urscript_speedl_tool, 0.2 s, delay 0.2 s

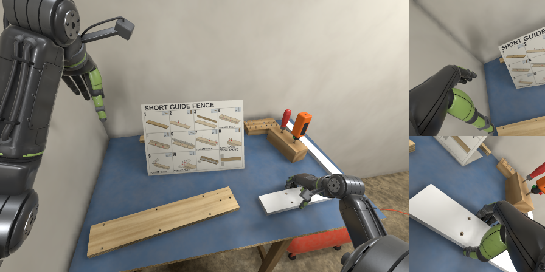R 343 632 418, 0 100 1, -26 -1 97, 63, tips 16 8 125, 21 86 125, 4 86 125, -12 86 121, -27 81 109. L -251 230 405, 0 100 0, 46 0 -89, 96, tips 15 12 123, 21 -106 124, 4 -106 125, -13 -107 122, -28 -104 102. Base. Camera 1450, 0 63 78, 100 0 0

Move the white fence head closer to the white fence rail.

speedl(in_tool([-0.051, 0.013, -0.023, 0.01, -0.01, 0.72]), a=5) # right
rq_move(128) # right
set_thumb([0.000, 0.000, 0.000]) # right
set_index([0.000, 0.000, 0.000]) # right
set_middle([0.000, 0.000, 0.000]) # right
set_ring([0.000, 0.000, 0.000]) # right
set_little([0.000, 0.000, 0.000]) # right
speedl(in_tool([0.000, 0.000, 0.000, 0.00, 0.00, 0.00]), a=5) # left
rq_move(0) # left
set_thumb([0.000, 0.000, 0.000]) # left
set_index([0.000, 0.000, 0.000]) # left
set_middle([0.000, 0.000, 0.000]) # left
set_ring([0.000, 0.000, 0.000]) # left
set_little([0.000, 0.000, 0.000]) # left
set_base([0.000, 0.000, 0.00])
